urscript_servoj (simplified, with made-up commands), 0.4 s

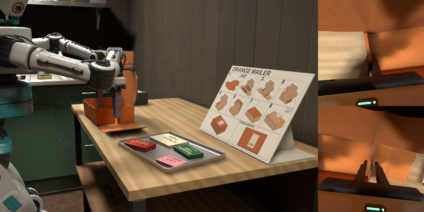R joints 71 39 -68 103 77 -102 67, 458 -176 871, 0 0 -100, -12 -99 0, 30. L joints 98 21 -107 89 97 -75 59, 481 73 848, 1 0 -100, -13 -99 0, 9. Torso joints 321. Base. Camera -114 -1413 1169, 53 83 -19, 84 -54 0
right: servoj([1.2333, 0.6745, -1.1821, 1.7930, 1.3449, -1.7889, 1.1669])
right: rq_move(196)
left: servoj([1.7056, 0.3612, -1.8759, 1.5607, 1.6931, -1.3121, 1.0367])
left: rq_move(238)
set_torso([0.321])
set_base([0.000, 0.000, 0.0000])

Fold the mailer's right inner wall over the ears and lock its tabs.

right: servoj([1.4424, 0.8133, -1.2546, 1.8232, 1.5425, -1.7964, 1.1175])
right: rq_move(216)
left: servoj([1.6973, 0.3552, -1.8810, 1.5532, 1.6887, -1.3073, 1.0369])
left: rq_move(255)
set_torso([0.325])
set_base([0.000, 0.000, -0.0004])
